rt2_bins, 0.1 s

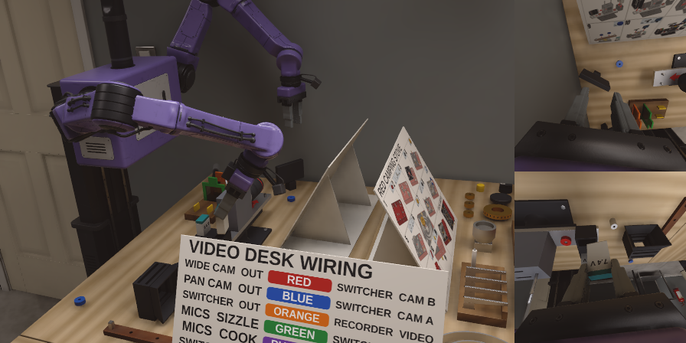R 432 -206 198, -55 -11 -83, 19 -98 1, 37. L 430 340 252, 0 0 -100, -29 -96 0, 39. Base. Camera 986 -1230 755, -38 85 -37, 92 38 -8

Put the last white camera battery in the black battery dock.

0 127 130 122 128 128 125 180 128 128 128 128 128 128 149 128 128 128
